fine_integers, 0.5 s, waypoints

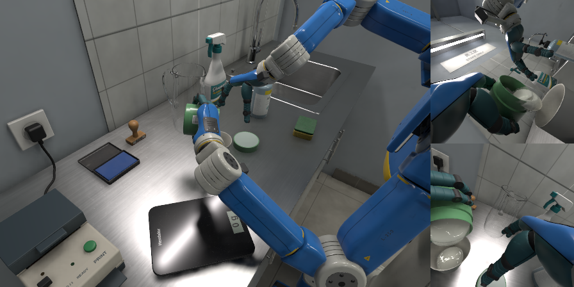R 552 191 1043, 5 25 -97, 98 -19 0, 96, tips 15 -9 124, 21 101 126, 4 103 125. L 580 321 1061, 75 -36 -55, -33 52 -79, 71, tips 14 -4 124, 22 -89 126, 5 -90 125. Camera 208 754 1461, 45 -62 -64, -79 -61 5
55195,19086,104290,-22795,-18879,-2988,9581,1501,-881,12402,2061,10126,12568,376,10274,12489,58004,32140,106099,-8876,21487,-9301,7110,1443,-362,12421,2170,-8918,12555,475,-9025,12530

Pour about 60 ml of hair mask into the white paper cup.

55157,19078,104301,-22797,-18880,-2993,9600,1478,-887,12440,2061,10250,12526,370,10279,12483,58194,32344,104976,-12126,23229,-11090,5634,1916,-5989,10819,2041,-5169,11854,471,-6758,12132
